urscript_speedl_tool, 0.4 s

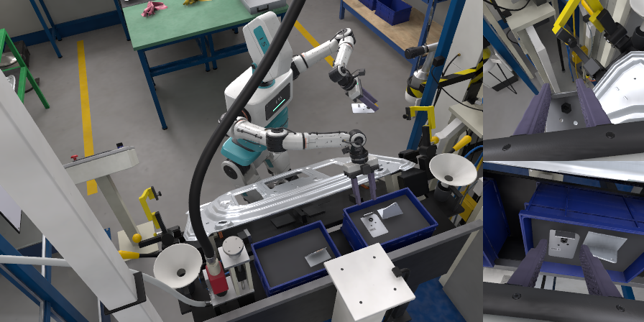R 376 1296 957, 15 87 -48, 95 1 31, 56. L 512 1225 1451, 72 69 -7, -10 0 -99, 43. Base. Camera 1492, -7 73 68, 100 10 0

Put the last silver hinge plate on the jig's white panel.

speedl(in_tool([0.001, 0.003, 0.024, 0.00, 0.00, 0.00]), a=5) # right
rq_move(144) # right
speedl(in_tool([0.000, 0.000, 0.000, 0.00, 0.00, 0.00]), a=5) # left
rq_move(189) # left
set_base([0.000, 0.000, 0.000])
